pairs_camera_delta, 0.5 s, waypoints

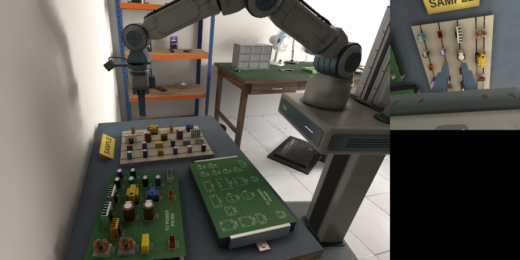R -172 -64 737, -4 89 46, -21 -45 87, 22. Camera 423, 4 -89 -45

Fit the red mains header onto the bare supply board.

position x=-48 y=+88 z=+0 rotation rx=-0.4 ry=-1.8 rz=-0.5
